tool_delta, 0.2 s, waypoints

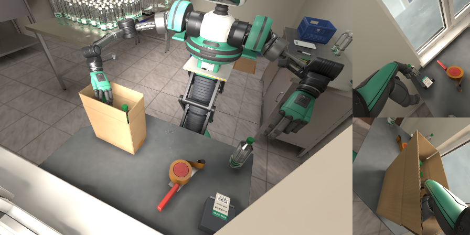R -312 563 654, -19 98 -1, 61 11 -79, 56, tips 15 11 123, 23 81 125, 6 82 125, -10 40 66, -22 39 59. L 343 387 351, -15 99 -6, 60 14 79, 54, tips 15 -12 124, 24 -82 125, 6 -81 125, -10 -40 66, -22 -39 59. Base. Camera 792, 6 72 70, 100 -8 0

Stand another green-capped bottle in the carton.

R499498499500500499502t495498499i500500500m500500500r500500500l500500500 L501500500500500500501t500500500i500500500m500500500r500500500l500500499 B500500500
